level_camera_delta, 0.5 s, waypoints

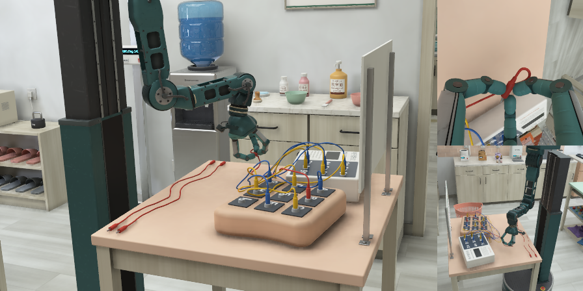R 108 484 1782, 44 88 18, 82 -47 32, 13, tips 0 -16 136, 12 7 135, -12 7 135. Base. Camera 552, -1 24 97, 100 4 0

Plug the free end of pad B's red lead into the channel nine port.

R526490501480441498488t500503498i499499499m503498498 B500500500
